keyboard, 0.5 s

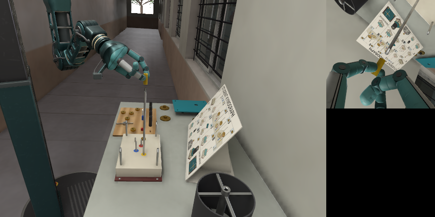R -53 214 667, 80 59 2, -11 12 99, 16, tips 0 -16 144, -18 -11 99, -9 5 153. Base. Camera 586, 3 44 90, 100 -6 0

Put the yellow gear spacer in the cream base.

> f16 x15
